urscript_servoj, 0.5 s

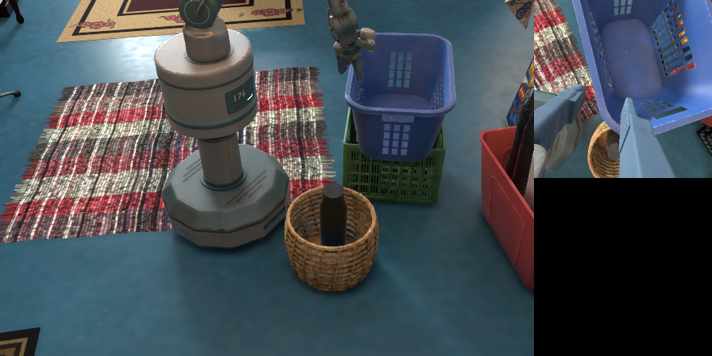R joints -30 42 119 70 17 56, 441 315 650, 4 34 -94, 100 -6 2, 57. Torso joints 25. Camera 1317 -1184 1694, -51 56 -66, 78 62 -8
servoj([-0.5204, 0.7327, 2.0818, 1.2251, 0.2979, 0.9702])
rq_move(93)
set_torso([0.025])

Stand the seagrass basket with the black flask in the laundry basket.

servoj([-0.2212, 0.7103, 2.1360, 1.1780, 0.2739, 1.3366])
